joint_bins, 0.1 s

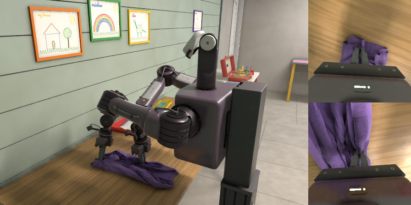R joints 103 11 -117 109 -70 5 5, 378 -48 806, 0 -14 -99, 1 -99 14, 6. L joints 97 -6 -123 56 -74 13 -10, 585 39 808, 10 21 -97, 32 -93 -17, 6. Torso joints 659. Base. Camera -254 885 1486, 49 -81 -31, -85 -52 0

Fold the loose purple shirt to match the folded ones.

128 128 128 128 128 128 128 56 128 128 128 128 128 128 128 32 128 128 128 128
